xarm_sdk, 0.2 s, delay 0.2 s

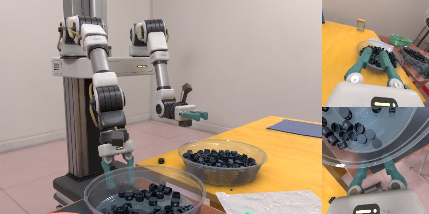R 614 -402 17, 33 -10 -94, -28 -96 0, 30. L 599 -76 121, 97 -25 4, -25 -97 0, 15. Camera 1110 -785 305, -68 71 -18, 72 69 0
right.set_servo_cartesian([614.0, -401.6, 17.2, 179.9, -19.8, -16.4])
right.set_gripper_position(357)
left.set_servo_cartesian([599.1, -76.0, 120.7, 1.1, -88.0, 164.3])
left.set_gripper_position(178)

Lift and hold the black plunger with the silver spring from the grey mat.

right.set_servo_cartesian([614.0, -401.6, 17.3, 179.9, -19.9, -16.4])
right.set_gripper_position(3)
